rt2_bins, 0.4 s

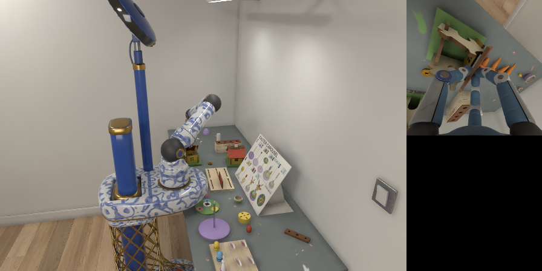R 226 546 114, -1 29 -96, 1 96 29, 6, tips 0 -13 147, 5 7 146, -8 7 146. Base. Camera -54 -1261 953, 19 90 -39, 98 -20 -1

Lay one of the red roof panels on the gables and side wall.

0 128 128 128 128 128 128 236 128 120 130 137 133 130 121 132 130 128 128 128
